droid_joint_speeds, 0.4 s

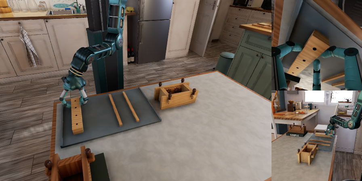R joints 63 9 89 -20 -61 -129, 272 -397 30, 22 -6 -97, 26 96 0, 38, tips 0 -46 142, 17 10 134, -14 8 132. Torso joints 729. Base. Camera 898 -567 534, -62 53 -57, 64 77 2

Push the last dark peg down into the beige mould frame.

[0.00, 0.02, 0.24, 0.04, -0.24, -0.10, 0.54, 0.000, -0.021, 0.028, 0.045, 0.028, 0.043, -0.046, 0.028, 0.045, 0.000, 0.000, 0.000, 0.000]
